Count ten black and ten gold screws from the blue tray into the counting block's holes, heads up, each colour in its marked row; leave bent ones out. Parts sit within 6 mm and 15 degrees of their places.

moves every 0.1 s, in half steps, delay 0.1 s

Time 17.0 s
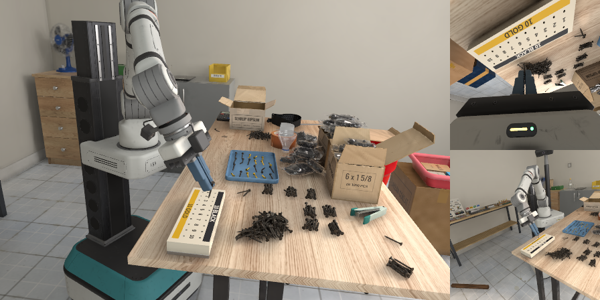C519 R494580406548588499539480590003e440493488

R478512440477480483500
R484528458477480483500
R492534474477480483500
R497532488480482485500
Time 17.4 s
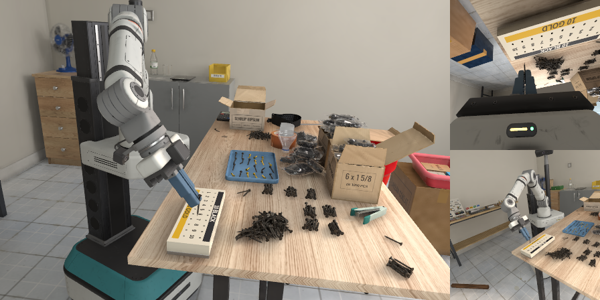C519 R489582393559581493524491597003e436499480

R500524496486486487500
R500512500492492492500
hold
R500500500
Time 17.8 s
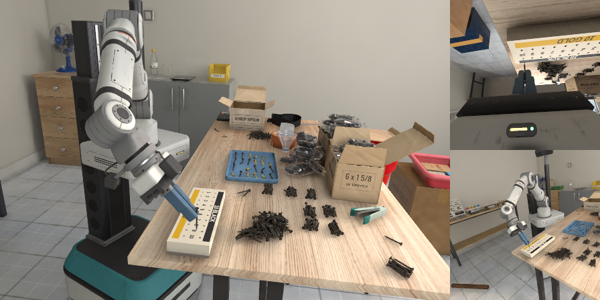C519 R489587391566574492513499599003e434502477

hold
hold
R503502499
R505506498
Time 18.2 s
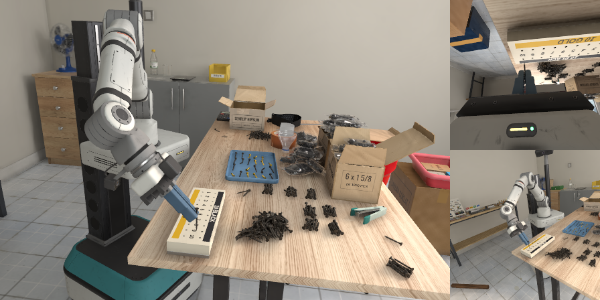C519 R489587391566574492513500599003e434502477

R508510497
R508510497
R505510498
R503510499
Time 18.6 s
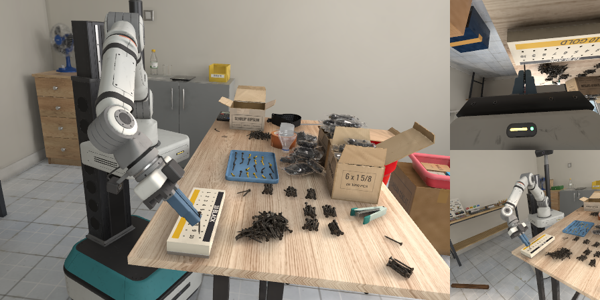C519 R490589390566574492513499599003e434504476

R500512500
R500514500
R500518500
R500522500
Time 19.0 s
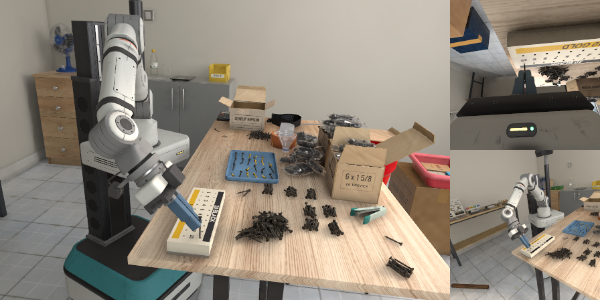C519 R490592390566574492513499599003e435505476

R500520500
R500514500
R499506502
hold
